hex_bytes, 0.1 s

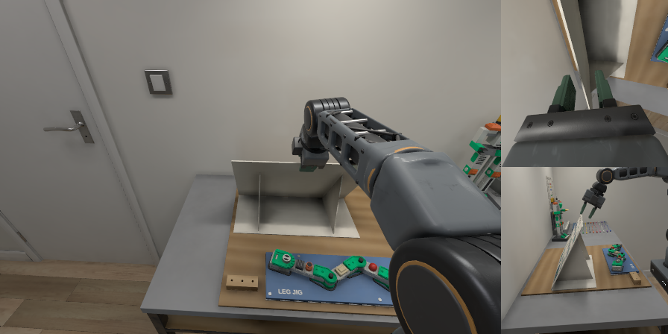R 151 329 508, 3 86 50, -4 50 -86, 35. Base. Camera 622, 0 57 82, 100 0 0

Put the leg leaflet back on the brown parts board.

8028A97727F2800800344800800800
